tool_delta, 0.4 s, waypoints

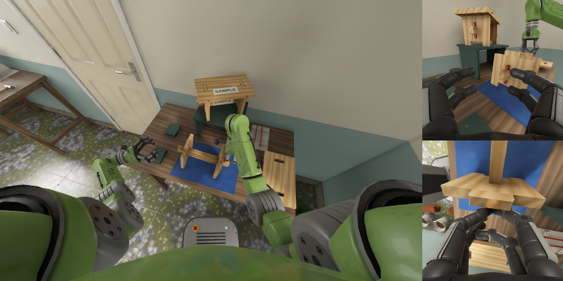R 105 681 344, 1 100 -8, 12 8 99, 0, tips 19 -5 147, 18 6 147, -18 -23 125, -18 -22 150. L -306 660 398, 90 0 44, 44 0 -90, 56, tips 18 36 136, 18 -36 136, -18 -36 136, -18 36 136. Base. Camera 834, 0 83 55, 100 0 0

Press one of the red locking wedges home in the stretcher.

R414506513528473444501t500533475i500454461m500487486r500521494 L500500501500500500501t500499500i500500500m500500500r500500500 B500500500
